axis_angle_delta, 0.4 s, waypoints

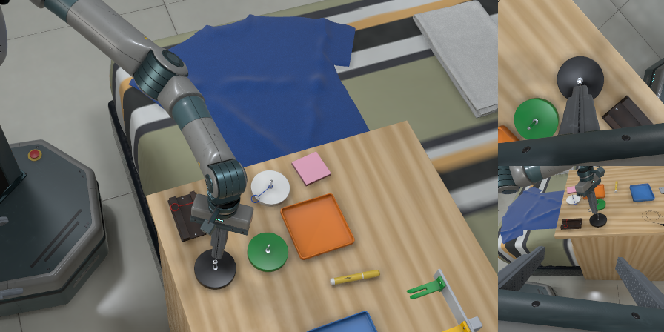R 518 -306 319, 35 68 -65, 75 -62 -25, 128. L 786 19 66, 7 -18 -98, -95 -31 -1, 0. Camera 1118 -542 1539, -23 46 -86, 85 53 6

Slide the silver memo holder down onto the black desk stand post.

right rotation: -0.67 -0.74 0.01 0.1
left position: 0.0 0.0 -0.5; gripper: 0.0
